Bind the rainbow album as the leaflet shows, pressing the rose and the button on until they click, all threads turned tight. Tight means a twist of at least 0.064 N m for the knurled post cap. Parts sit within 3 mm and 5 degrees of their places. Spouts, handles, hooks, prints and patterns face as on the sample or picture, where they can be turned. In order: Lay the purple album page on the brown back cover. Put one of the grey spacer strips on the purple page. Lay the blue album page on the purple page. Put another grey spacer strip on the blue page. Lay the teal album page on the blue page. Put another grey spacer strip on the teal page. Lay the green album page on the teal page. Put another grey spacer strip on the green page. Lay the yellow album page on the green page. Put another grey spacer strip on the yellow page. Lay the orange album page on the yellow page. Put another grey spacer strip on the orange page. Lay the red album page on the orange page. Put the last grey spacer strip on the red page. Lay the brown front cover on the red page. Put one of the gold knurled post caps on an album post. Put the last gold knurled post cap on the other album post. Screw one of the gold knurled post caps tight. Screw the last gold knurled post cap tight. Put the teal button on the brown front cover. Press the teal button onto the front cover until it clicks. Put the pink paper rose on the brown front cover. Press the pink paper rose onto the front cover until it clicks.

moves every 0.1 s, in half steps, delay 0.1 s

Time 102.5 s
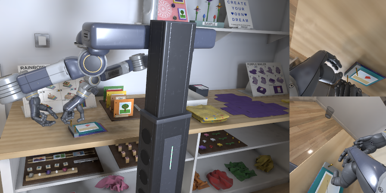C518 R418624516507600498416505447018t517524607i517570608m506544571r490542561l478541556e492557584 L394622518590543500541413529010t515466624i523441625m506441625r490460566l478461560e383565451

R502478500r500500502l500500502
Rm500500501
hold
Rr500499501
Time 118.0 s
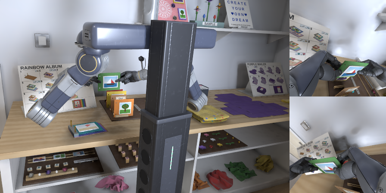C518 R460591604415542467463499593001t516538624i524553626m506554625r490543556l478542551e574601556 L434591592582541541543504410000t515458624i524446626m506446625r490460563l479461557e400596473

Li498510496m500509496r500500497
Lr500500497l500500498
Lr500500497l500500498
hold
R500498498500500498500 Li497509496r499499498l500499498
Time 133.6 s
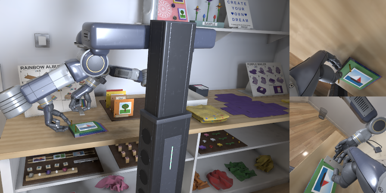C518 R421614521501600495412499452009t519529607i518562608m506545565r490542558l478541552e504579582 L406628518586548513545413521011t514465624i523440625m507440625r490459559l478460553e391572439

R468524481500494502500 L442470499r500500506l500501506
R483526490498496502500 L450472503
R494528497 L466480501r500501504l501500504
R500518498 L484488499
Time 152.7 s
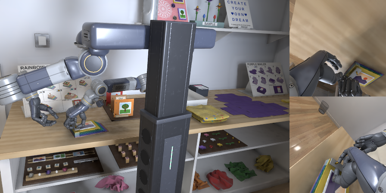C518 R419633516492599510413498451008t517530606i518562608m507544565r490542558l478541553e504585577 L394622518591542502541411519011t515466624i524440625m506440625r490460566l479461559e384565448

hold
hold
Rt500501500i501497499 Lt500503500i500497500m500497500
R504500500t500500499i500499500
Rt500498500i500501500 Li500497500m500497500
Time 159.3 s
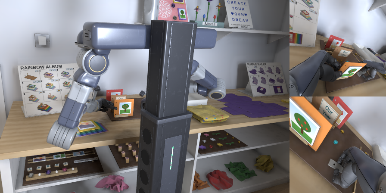C518 R507640594500600500449500586009t517529607i518562608m507543574r490540566l479539560e597581553 L461623573584542534536505407000t515462625i524448626m507448626r490460566l479461559e426608453

Lt502487494i498507497m499506496r500500497l500500498
Rt501503499i501495499m500500497r500500497l501500497 Lt502482492i497510496m499510495l501500497
Rt500503499m500500497r500500497 Li497510496r500500497
Rm500500497l501501498 Lr500500497l501499497
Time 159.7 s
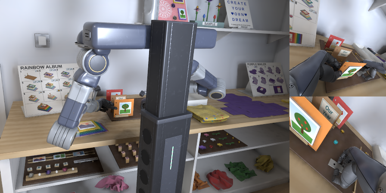C518 R507640594500600500449500586008t518529607i518562608m507543570r490540563l479539557e597581553 L461623573584542534536505407000t515461624i524449626m506449625r490460563l479461557e426608453

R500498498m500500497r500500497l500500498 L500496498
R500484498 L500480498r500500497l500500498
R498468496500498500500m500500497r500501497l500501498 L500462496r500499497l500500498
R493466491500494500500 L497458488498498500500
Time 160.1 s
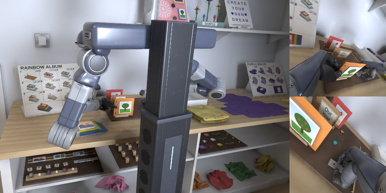C518 R507636594500600500449500586008t518530607i518562609m507543567r490540560l479540554e597580554 L461619573584542534535505407000t515461624i524449626m506449625r490460560l479461554e425608453

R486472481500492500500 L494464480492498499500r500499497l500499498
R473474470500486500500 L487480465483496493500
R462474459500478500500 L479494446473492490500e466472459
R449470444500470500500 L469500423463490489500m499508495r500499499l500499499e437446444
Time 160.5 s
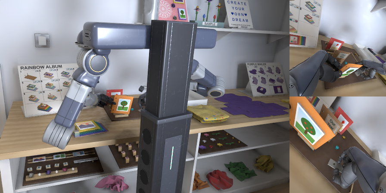C518 R501630588500600499439501580008t518530607i518562609m507543565r490541559l479541553e596579558 L458614565584543532539491408000t515461624i524449626m506449625r490459557l478460552e420604447

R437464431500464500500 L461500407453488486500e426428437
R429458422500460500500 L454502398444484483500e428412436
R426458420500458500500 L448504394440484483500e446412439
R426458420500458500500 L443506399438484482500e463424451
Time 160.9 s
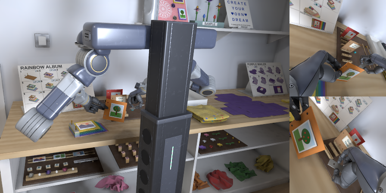C518 R486622572501600500419501558008t518530607i518562609m507543565r490541559l479541553e584583571 L448615543586545524546452425000t515461624i524449626m506449625r490458556l478459551e406587433

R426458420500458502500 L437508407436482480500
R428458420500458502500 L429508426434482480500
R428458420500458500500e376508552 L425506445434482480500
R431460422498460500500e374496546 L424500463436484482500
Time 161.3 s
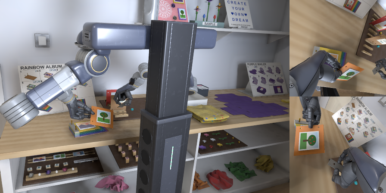C518 R469612554501600500404501529008t518530607i518562609m507543565r490541559l479541553e559587584 L433617526589542515545417466000t515461624i524449626m506449625r490458556l478459551e397573430

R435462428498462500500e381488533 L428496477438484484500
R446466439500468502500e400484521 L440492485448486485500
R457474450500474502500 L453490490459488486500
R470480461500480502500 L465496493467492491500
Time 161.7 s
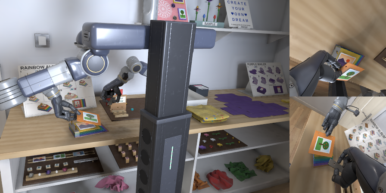C518 R457606542501600500400501507008t518530607i518562609m507543565r490541559l479541553e540584589 L420616522592537509537407503000t515461624i524449626m506449625r490458556l478459551e388566438

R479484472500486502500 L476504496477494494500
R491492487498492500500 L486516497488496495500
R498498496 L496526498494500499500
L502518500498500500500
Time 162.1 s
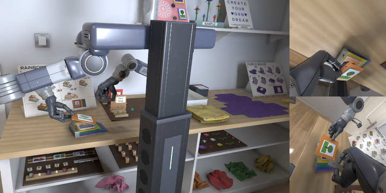C518 R453603537501600500400501498008t518530607i518562609m507543565r490541559l479541553e530582590 L414618521594534508532407519000t515461624i524449626m506449625r490458556l478459551e384563444

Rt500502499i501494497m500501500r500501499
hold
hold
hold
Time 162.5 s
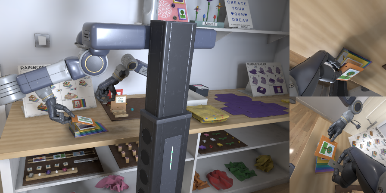C518 R453603537501600500400501498008t518529607i518562608m507544565r490542558l479541553e530582590 L414620521594534508532407519000t515461624i524449626m506449625r490458556l478459551e384564445

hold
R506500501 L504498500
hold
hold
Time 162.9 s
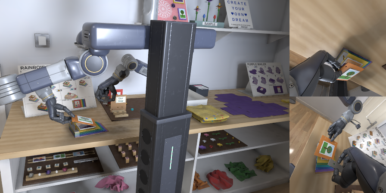C518 R453603538501600500400501498008t518529607i518562608m507544565r490542558l479541553e531582590 L415620521594534508532407519000t515461624i524449626m506449625r490458556l478459551e384564445

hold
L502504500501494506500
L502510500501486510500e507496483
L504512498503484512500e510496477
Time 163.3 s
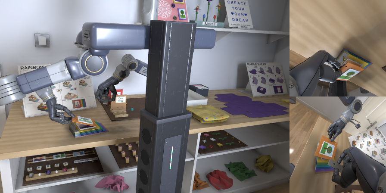C518 R453603538501600500400501498008t518529607i518562608m507544565r490542558l479541553e531582590 L414621522592538513535408521000t515461624i524449626m506449625r490458556l478459551e385564443

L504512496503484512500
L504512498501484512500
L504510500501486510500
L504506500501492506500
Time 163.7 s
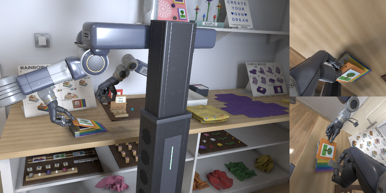C518 R453603537501600500400501498008t518529607i518562608m507544565r490542558l479541553e531582590 L414624522586545524540411524000t515461624i524449626m506448625r490458556l478459551e388564438

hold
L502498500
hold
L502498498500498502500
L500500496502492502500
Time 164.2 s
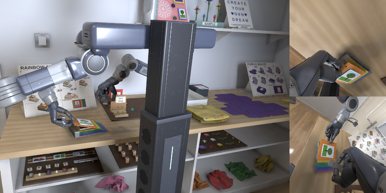C518 R453603538501600500400501498008t518529607i518562608m507544565r490542558l479541553e531582590 L414625522585546525540412524000t515461624i524449626m506448625r490458556l478459551e388564438

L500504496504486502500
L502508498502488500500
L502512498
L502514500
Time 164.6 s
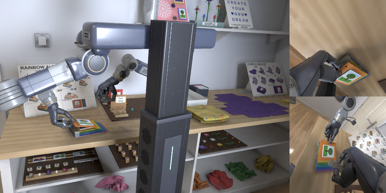C518 R453603537501600500400501498008t518529607i518562608m507544565r490542558l479541553e531582590 L414626521583545532539411526000t515460624i524449626m506448625r490458556l478459551e391566434

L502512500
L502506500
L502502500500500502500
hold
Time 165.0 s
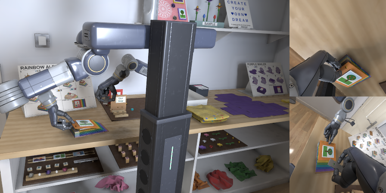C518 R453603537501600500400501498008t518529607i518562608m507544565r490542558l479541553e531582590 L414628521583545532539411526000t514461624i524449626m506448625r490458556l478459551e391567434

hold
R485508487500486500500 L502500500t501487496i498506498m499507497r500499499
R467516473500470498500 L504496500t500496499i499502499m500502499r500499500
R446520461498460498500 Lt500501500i500499500m500499500r500501500
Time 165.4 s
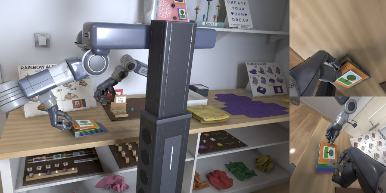C518 R450605535502600500401502487008t518529607i518562608m507544565r490542558l479541553e528582589 L414628521583546532539412526000t514461624i523449626m506447626r490457556l478459551e391566434

R427522452496456498500 L502496500t500502500i500498500m500498500r500501500
R415526446498460498500e414482484 L491498493t500504500i500497500m500497500
R409528444498468500500e409482474 L478498484t500504500i500496500m500496500
R419526449498476500500e423488469 L466496481t501505500i500493500m500495500r500501502l500501501
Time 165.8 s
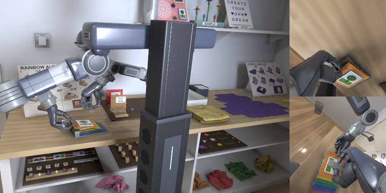C518 R434610525504600499408503460008t518529607i518562608m507544565r490542558l479541553e515579587 L412628520583546532539412526004t514464624i523446626m506445626r490458556l478459551e391566434

R436522458498484502500e441492469 L458492484i500495500r500501506l501502505
R453520470498490502500 L447482491t501500501r500501505l500501504
R468522481498494502500 L442474497l500501503
R483526490 L452476502t500498500r500500502l500500502e483480514
